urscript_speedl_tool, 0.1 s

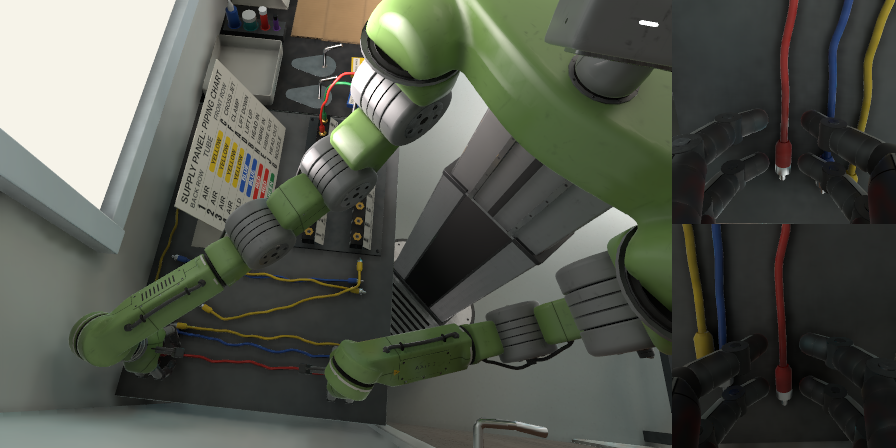R -348 950 84, 6 100 0, -11 0 -99, 22, tips 19 -19 147, 18 19 146, -18 19 147, -18 -20 147. L 39 949 39, -4 100 1, 11 0 99, 23, tips 18 19 147, 18 -19 147, -18 -19 146, -18 19 147. Base. Camera 1776, 3 92 39, 100 -3 0

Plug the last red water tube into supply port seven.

speedl(in_tool([-0.002, -0.001, 0.043, 0.00, 0.00, 0.00]), a=5) # right
rq_move(210) # right
set_thumb([0.000, 0.000, 0.000]) # right
set_index([0.000, 0.000, 0.000]) # right
set_middle([0.000, 0.000, 0.000]) # right
set_ring([0.000, 0.000, 0.000]) # right
speedl(in_tool([-0.002, 0.004, 0.037, 0.00, 0.00, 0.00]), a=5) # left
rq_move(208) # left
set_thumb([0.000, 0.000, 0.000]) # left
set_index([0.000, 0.000, 0.000]) # left
set_middle([0.000, 0.000, 0.000]) # left
set_ring([0.000, 0.000, 0.000]) # left
set_base([0.000, 0.000, 0.00])
